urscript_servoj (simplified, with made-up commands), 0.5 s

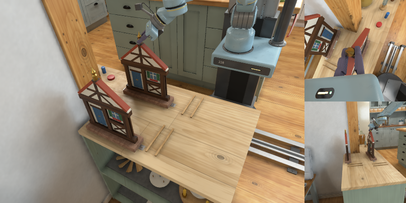R joints -10 28 -44 110 -57 13 -97, 554 -304 321, 39 -67 -64, -86 -51 1, 17. Torso joints 476. Base. Camera 1226 211 716, -60 -44 -67, -52 85 -9
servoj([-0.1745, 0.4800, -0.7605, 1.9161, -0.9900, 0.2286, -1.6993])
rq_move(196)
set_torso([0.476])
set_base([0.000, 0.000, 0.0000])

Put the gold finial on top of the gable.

servoj([-0.1840, 0.4904, -0.7757, 1.9210, -0.9926, 0.2122, -1.6798])
rq_move(153)
